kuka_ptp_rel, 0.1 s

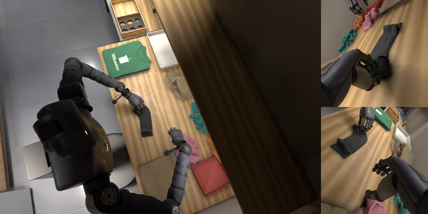R joints 52 35 -79 86 88 -48 -48, 491 -70 884, 0 0 -100, 7 100 0, 55, tips 15 12 124, 21 81 125, 4 82 125, -12 82 122, -28 84 109. L joints -3 59 -46 97 99 -16 -67, 355 250 782, 11 -14 -98, -59 79 -18, 22, tips 16 -31 123, 21 -67 125, 4 -69 125, -13 -67 122, -28 -68 110. Torso joints 827. Base. Camera 258 -191 2136, 18 27 -95, 92 -38 7

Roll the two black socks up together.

R: PTP_REL {A1 0.01, A2 -0.04, A3 0.01, A4 -0.09, A5 0.05, A6 -0.03, A7 -0.06}
R: GRIP(55.2)
L: PTP_REL {A1 0.06, A2 -0.05, A3 -0.05, A4 -0.06, A5 0.01, A6 -0.02, A7 -0.01}
L: GRIP(31.6)
